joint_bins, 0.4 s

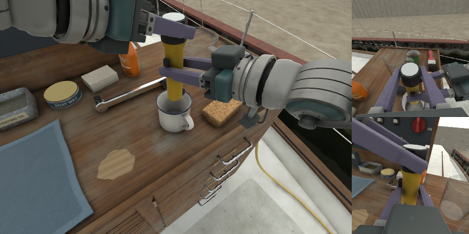R joints 51 19 -91 62 -152 -15 -150, 450 71 1035, 49 83 -27, 86 -51 0, 35. L joints 73 47 -108 113 -13 -40 -84, 450 67 1107, 79 -45 -42, -50 -87 0, 43. Torso joints 739. Camera 175 14 1219, 63 12 -77, 19 -98 0

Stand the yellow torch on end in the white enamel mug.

123 130 128 124 127 121 126 166 128 128 128 128 128 128 128 104 128
